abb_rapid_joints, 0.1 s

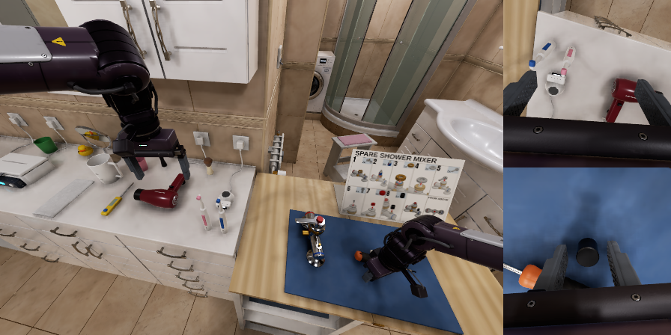R joints 82 75 -120 99 -52 -8 95, 368 -417 29, 0 0 -100, -29 96 0, 44. L joints 144 35 -133 100 -76 39 144, 485 224 401, 0 0 -100, 0 100 0, 110. Torso joints 832. Base. Camera 139 -2 731, 75 0 -66, 0 -100 0
T_ROB_R: MoveAbsJ [81.8,75.3,-120.5,98.8,-52.2,-7.6,94.8], vmax, fine, tool0;
T_ROB_R: g_MoveTo 43.6;
T_ROB_L: MoveAbsJ [143.7,35.1,-133.0,100.5,-76.1,39.4,143.7], vmax, fine, tool0;
T_ROB_L: g_MoveTo 110.0;
Set_torso [831.9];
Set_base [0.0,0.0,0.0];

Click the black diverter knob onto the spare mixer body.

T_ROB_R: MoveAbsJ [81.8,75.3,-120.4,98.9,-52.3,-7.6,94.8], vmax, fine, tool0;
T_ROB_R: g_MoveTo 3.6;
Set_base [-0.2,-0.2,0.0];
